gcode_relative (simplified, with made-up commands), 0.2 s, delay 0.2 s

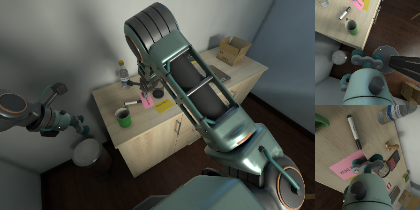R 655 -276 132, 55 -10 -83, 78 -30 55, 0. L 444 45 315, 12 -50 -86, -99 -12 -6, 40. Camera 116 -40 694, 56 -34 -76, -52 -86 0

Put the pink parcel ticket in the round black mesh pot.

T1 G91 G1 X6.0 Y-17.0 Z22.7 A-0.9 B-7.6 C-0.8 S0.0
